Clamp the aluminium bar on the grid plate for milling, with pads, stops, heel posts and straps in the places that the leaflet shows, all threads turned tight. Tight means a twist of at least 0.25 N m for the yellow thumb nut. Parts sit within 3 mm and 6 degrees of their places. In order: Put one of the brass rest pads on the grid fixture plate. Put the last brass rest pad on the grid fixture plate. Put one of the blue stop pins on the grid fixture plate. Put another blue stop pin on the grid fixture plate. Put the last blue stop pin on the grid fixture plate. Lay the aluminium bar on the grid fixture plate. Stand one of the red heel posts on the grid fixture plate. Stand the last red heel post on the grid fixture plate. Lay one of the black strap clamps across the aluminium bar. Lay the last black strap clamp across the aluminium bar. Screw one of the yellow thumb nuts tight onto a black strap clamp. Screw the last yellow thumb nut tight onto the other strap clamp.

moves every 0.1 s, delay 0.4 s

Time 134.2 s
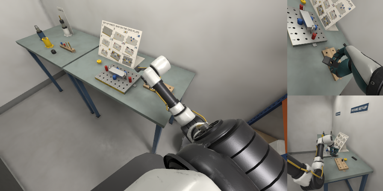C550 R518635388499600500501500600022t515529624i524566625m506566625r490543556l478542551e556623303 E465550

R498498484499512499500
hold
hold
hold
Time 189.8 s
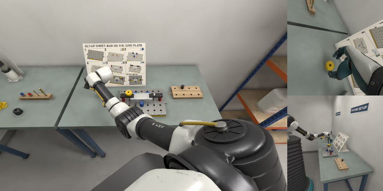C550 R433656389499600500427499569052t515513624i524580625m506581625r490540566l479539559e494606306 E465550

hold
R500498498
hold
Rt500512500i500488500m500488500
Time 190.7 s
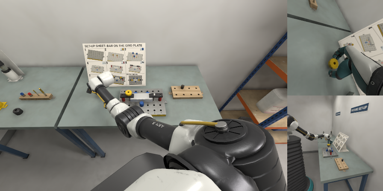C550 R434664389500600500427500568042t515518625i524575626m506575625r490540566l479539559e494606307 E465550

R500499499t502522494i499492498m500493497l501500497
Rt502520495i499491498r500500497
R503492500501499500500t501520495i499489497m500490497r500500497l501501498
R509482502501497500500t501519495l501501498
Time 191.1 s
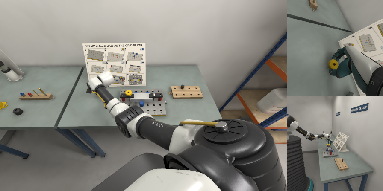C550 R433664389500600500427500568033t515521625i524569626m506569625r490540566l478539559e494606307 E465550

R521474508500494500500r500500497l500500498
R535471514500490500500i498490498r500500497l500500498
R548472517500486500500
R557472514500484500500r500501497l500501498
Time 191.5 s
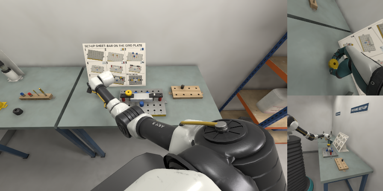C550 R434663389500600500426500567031t515523624i524569625m507570625r490540562l479540556e494606307 E465550

R562474507499484500500
R564476500499484500500
R565478494499484500500r499501499l500501499
R564480488500484500500
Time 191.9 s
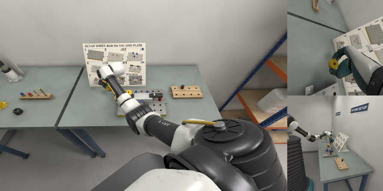C550 R449652395500600501417500556031t515523624i524569625m507570625r490540559l479540553e503609311 E465550

R565481484500483500500
R565483480499483500500r500502499
R564485476499484500500
R562487473499484500500
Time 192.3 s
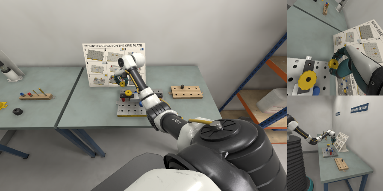C550 R474644395500600501407500537031t515523624i524569625m507570625r490541557l478541552e522613316 E465550

R557489472499485500500
R552491473498486500500
R542495476498489500500
R532498482499492500500
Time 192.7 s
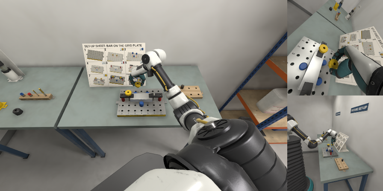C550 R499638388500600502401500515031t515523624i524569625m507570625r490543556l478542551e551614317 E465550

R520501489
R508503495499498500500
R501504498
hold
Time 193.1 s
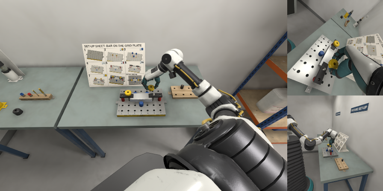C550 R517636378500600501400500497031t515523624i524569625m507570625r490543556l478542551e581601315 E465550

hold
R500499499
hold
hold
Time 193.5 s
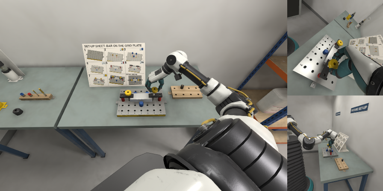C550 R521637376500600500400500494031t515523624i524569625m507570625r490543556l478542551e588595314 E465550

hold
hold
hold
R498499500
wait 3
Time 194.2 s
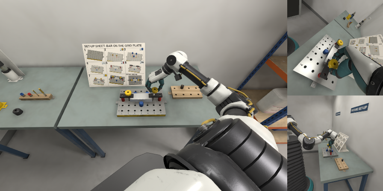C550 R522637376500600500400500495031t515523624i524569625m507570625r490543556l478542551e588596314 E465550

hold
R498500499
R498503499t500519495i499490497m499490497l500500499
R498504499
R499505499
R499504499
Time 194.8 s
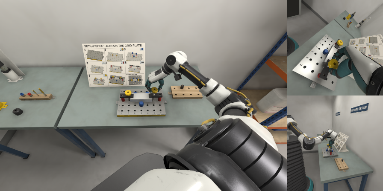C550 R521638376500600500400500495031t515523624i524569625m507570625r490543556l478542551e587596314 E465550

R499505499
R499504499501500500500
R499504499
R499502499
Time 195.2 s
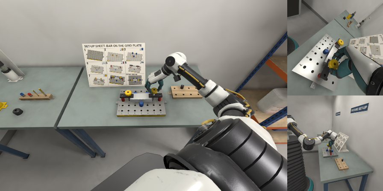C550 R521639377500600500400500495031t515523624i524569625m506570625r490543556l478542551e586598313 E465550

hold
hold
hold
hold
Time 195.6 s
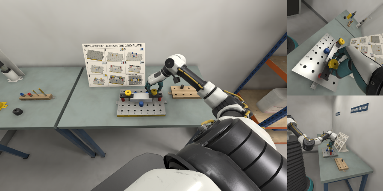C550 R521642376500600500400500495031t515523624i524569625m506569625r490543556l478542551e586599313 E465550

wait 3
R499498500t501517496i499492498m500492497
R498498498t500507499i500497500m500497499
R493499489t500499500i500501500m500501500
R492500480499500500500t500497500i500503500m500503500
R503500481t502497500i500506500m500506500
R517499494t502498499i500507500m500507500r500498504l501499503
R518499521t501498500r500499503l500499503
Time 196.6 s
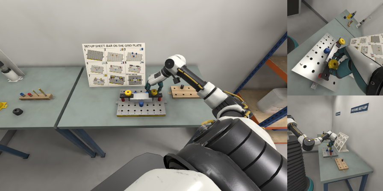C550 R521642376500600501400500495032t514522624i524568625m506569625r490543556l478542551e586599313 E465550

R506499541r500498507l501498506
R487500537i499502500r500500504l500499503
R476500516i498495500m500495500r500500504
R480500482i498496500m500499500r500500502l500500502
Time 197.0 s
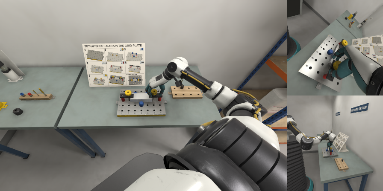C550 R524642372500600500400500494043t515517624i524574625m506577625r490542558l478541552e592594311 E465550

R494498458i500499500r500500502
R512497460r500500502
R522497480t505505500r500500502l501500502
R518498516r500499501
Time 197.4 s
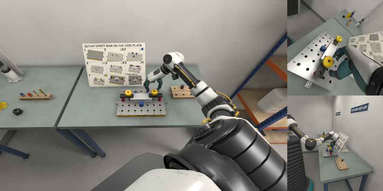C550 R519643382500600499400500495045t515516624i524577625m506577625r490542563l478540556e578603315 E465550

R506500541t500501500r500499501
R488500539
R477500519m500494499
R480499486i499496500m500499500
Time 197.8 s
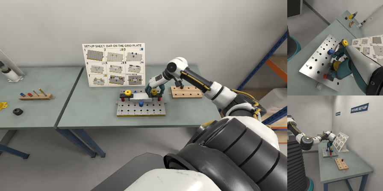C550 R523642372500600500400500494046t515516624i524576625m506578625r490541565l479539558e592594311 E465550

R492498459
R510498458
R521498477t505504500
R519498514t503503500i500501500
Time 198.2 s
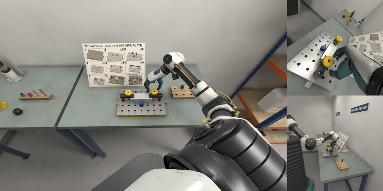C550 R519643382500600499400500495045t515517624i524577625m506577625r490540566l479539559e578603315 E465550

R507499542t501501500
R488500541
R477500520i499496500m499493499
R480499486i499496500m500499500
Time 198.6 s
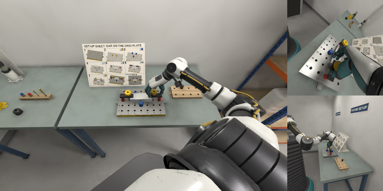C550 R523643372500600500400500494045t515516624i524576625m506577625r490540566l479539559e591595311 E465550

R492498459
R510497459
R521497477
R519498514
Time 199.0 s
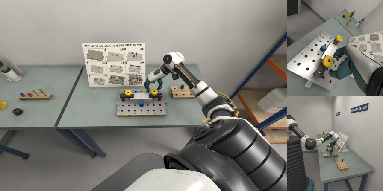C550 R519643382500600499400500495045t515517624i524577625m506576625r490540566l479539559e578603315 E465550

R507500541
R488500541
R477501520m499493499
R480500486i499496500m500498500
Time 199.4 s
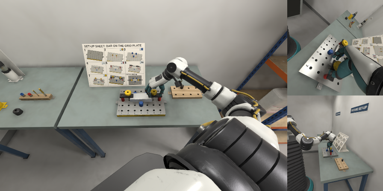C550 R523643372500600500400500494045t515516624i524577625m506577625r490540566l479539559e591595311 E465550

R492498459i500499500
R510497459m500501500
R521497477
R519498514
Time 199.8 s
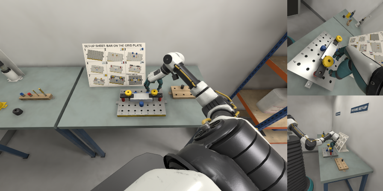C550 R519643382500600499400500495045t515517624i524577626m506577625r490540566l479539559e578603315 E465550

R507499541
R488500541m499496499
R477500521m499493499
R480500486m500498500
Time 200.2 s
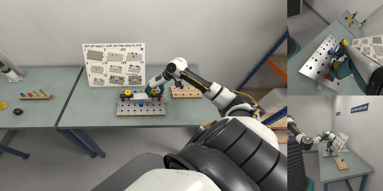C550 R523643372500600500400500494045t515516624i524576626m506577625r490540566l479539559e591595311 E465550

R493498459
R510497458m500501500
R521497477
R519498514
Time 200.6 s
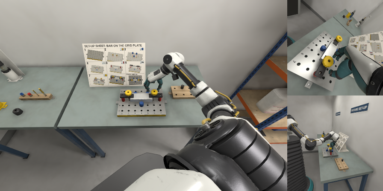C550 R519643382500600499400500495045t515517624i524577626m506576625r490540566l479539559e578603315 E465550

R507499542
R498500541
R498500523m499493499
Ri499494499m500498500
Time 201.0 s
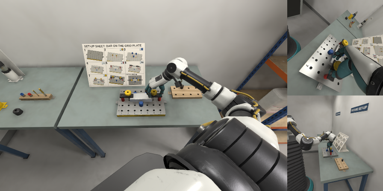C550 R523643372500600500400500494046t515516624i524576626m506578625r490540566l479539559e591595311 E465550

hold
Ri500499500
Ri500500501
R498498498i500499500
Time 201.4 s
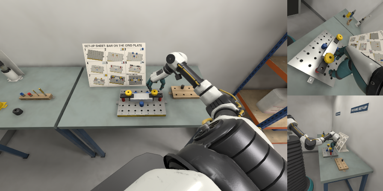C550 R525643383500600499400500495045t515517624i524577626m506577625r490540566l479539559e582601315 E465550

R489499498
R478499496
R479498480
R491498460
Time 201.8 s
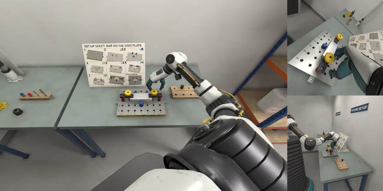C550 R524643383500600500400500495045t515517624i523577626m506576625r490540566l479539559e581601315 E465550

R510499461
R522498478
R520498514
R508499541
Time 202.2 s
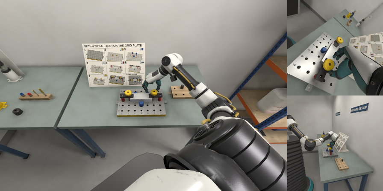C550 R518643379500600500400500495046t512515624i523576625m506576625r490540566l479539559e578604314 E465550

R488500540
R477500520i499496500m499494499
R480500486i499496500m500499500
R492498459i500499500
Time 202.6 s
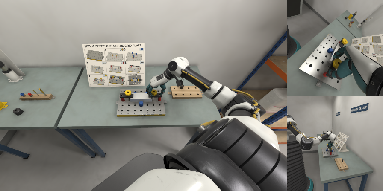C550 R524643376499600500400499494048t515517624i523577625m507583626r490540566l479539559e591594312 E465550

R510497459
R521497477
R519498514i500501500
R507499541
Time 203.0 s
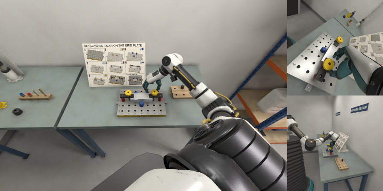C550 R519644378500600500400500495046t513516624i523576625m506576625r490540566l479539559e579604314 E465550

R488500541
R477501521i499496500m499493499
R480500486i499496500m500499500
R492497459i500499500
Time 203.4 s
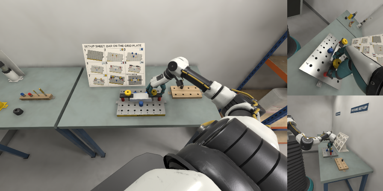C550 R524643376499600500400499494048t515517624i524577625m508583626r490540566l479539559e591594312 E465550

R510497458
R521497477
R519498514
R507499542
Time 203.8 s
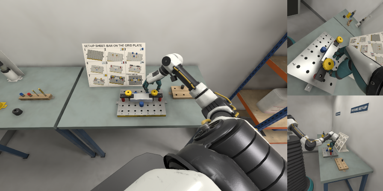C550 R519644378500600500400500495046t513516624i523577626m506576626r490540566l479539559e578604314 E465550

R488500541
R477501520m499493499
R479500486i499496499m500498499
R492498459i500499500
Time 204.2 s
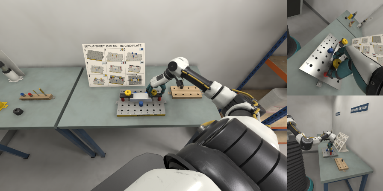C550 R524643373500600500400500494047t515517624i524577625m507580626r490540566l479539559e591594312 E465550

R511497459m500501500
R521497477
R519498514
R507499541
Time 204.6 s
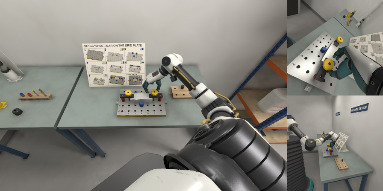C550 R518644378500600500400500495046t513515624i524576625m507576625r490540566l479539559e578604314 E465550

R488500540
R477500521m499493499
R480500486i499496500m500498500
R493498459
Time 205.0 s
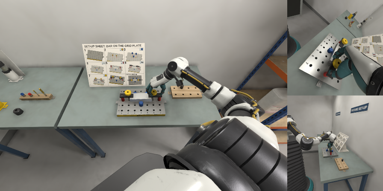C550 R524643376500600500400500494048t515517624i524577626m508583626r490540566l479539559e591595312 E465550

R510497458
R521497477
R519498515
R507499542
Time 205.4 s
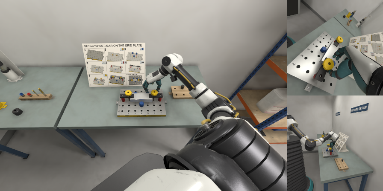C550 R519644378500600500400500495046t513516624i524577626m507576625r490540566l479539559e578604314 E465550

R488500540i500501500
R477501521i499496499m498493498
R479500486m499499499
R492497459
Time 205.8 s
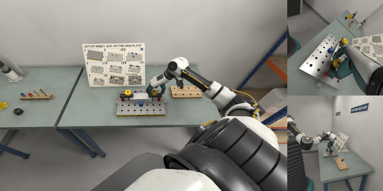C550 R524643376499600500400499494048t515517624i524577626m508583627r490540566l479539559e591595312 E465550

R510497459
R521497476
R514498504
R497499520
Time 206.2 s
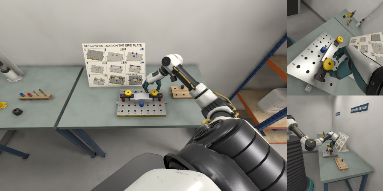C550 R518644378500600500400500495046t512516624i524577625m506576625r490540566l479539559e578604313 E465550

R488500520
hold
R498499502
hold
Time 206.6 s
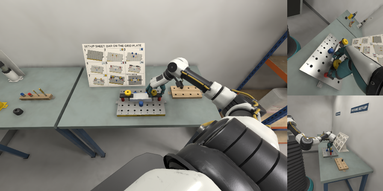C550 R523644374500600500400500494046t515517624i524577625m506579625r490540566l479539559e591594312 E465550

hold
hold
Rt500503500i500497500m500497500
Rt500512500i500489500m500489500
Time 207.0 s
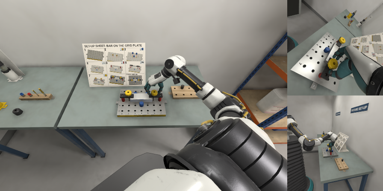C550 R521644377500600499400500495045t515517624i524577625m506577625r490540566l479539559e585601312 E465550

Ri500489500m500489500
Rt500505499i499499500m500499500
Rt501515496i498496498m500498498r500500498l500500498
Rt502527491i498490497m500492496r500500497
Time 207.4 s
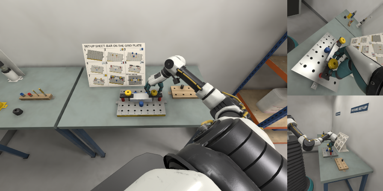C550 R521644377500600500400500495042t515518624i524575625m506575625r490540566l479539559e584601313 E465550

Rt503530490i499486496m500488495l501500497
Rt503531489i499483496m500486495r500500497
Ri498483496m500485495r500500497l501501498
R498498499l500500498
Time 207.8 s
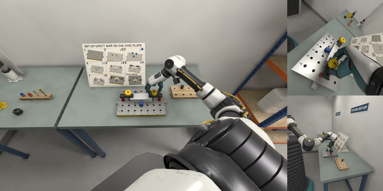C550 R521644377500600500400500495033t515523624i523571625m506570625r490540565l479539558e584601313 E465550

Rr500500497l500500498
hold
R499498499500505500500m499487495r500501497l500501498
R499498499500518500500
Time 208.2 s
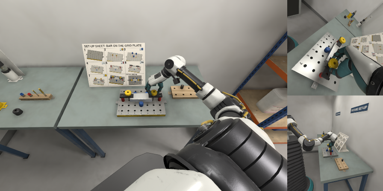C550 R521644377500600500400500495031t516524624i524570625m506569624r490540562l479540556e584601312 E465550

R499499500500530500500
R499498500501536500500t504530490i498485496r500501498l500501498
R499498500501535500500
R499498501501533500500
R499498501500531500500t508529490i497487496r499501499
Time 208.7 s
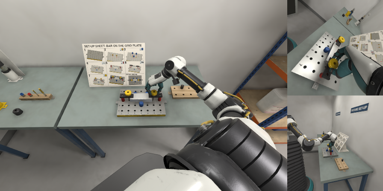C550 R521644377500600499400500504030t514524624i524569625m506569624r490541558l479541553e587599311 E465550

R499498501500530500500t509528491m499487496
R499498501500528500500
R499498501501521500500i497488497r500501500
R500498502501515499500t510527491
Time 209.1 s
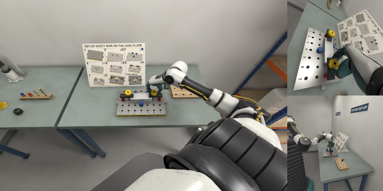C550 R521644377500600500410500544030t511524624i525569625m506570625r490542556l478541551e595596306 E465550

R500498502500511499500
R500498502500511499500t512527492
R500498502500511499500
R500498502500511499500
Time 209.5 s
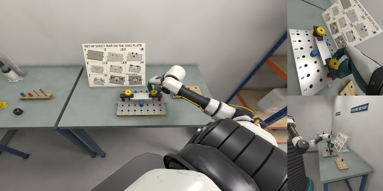C550 R521644377499600500435499576030t510524624i525568625m506570625r490542556l478542551e593603301 E465550

R499499500500499500500t512526492i497489497
hold
hold
hold
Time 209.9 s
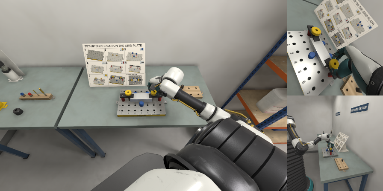C550 R521644377499600500444499583030t511524624i525568625m506570625r490543556l478542551e589608298 E465550

hold
R499498500t510523493i498491497m500490496
Rt504510498i499496499m500496499
R499497500t500499500i500501500m500501500
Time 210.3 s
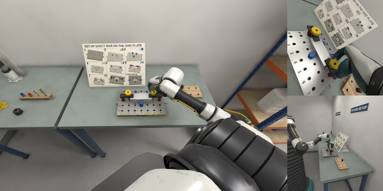C550 R521644377499600501444499583030t513524624i524568625m506570625r490543556l478542551e590608298 E465550

Rt499497500i500503500m500503500
Rt499496500i500505500m500504500
R499497499t500487500i500515500m500514500r500498503l500499503
R496488497t501483500i500517500m500514500r500497504
R491478495t501488500i500512500r500498506l501498506
R482466491t501495500r500500504
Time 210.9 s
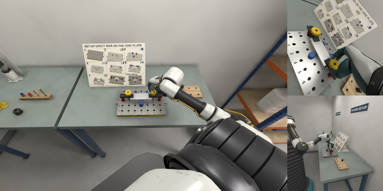C550 R521644377499600500445499583034t514521624i524570625m506572625r490543556l478542551e590608298 E465550

R474460487500500499500t501500500r500500503l500500503
R471458485r500500502l500500502
R473462487499500499500r500500502l500500502
R478469490499500499500r500500502
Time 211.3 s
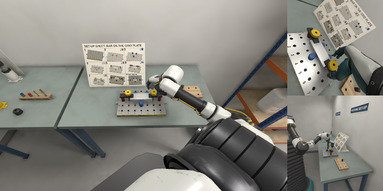C550 R519640376499600500445499583064t514507624i524586625m506586625r490540560l478540554e590606300 E465550

R484478492r500500502
R491489495
hold
Rl500500501
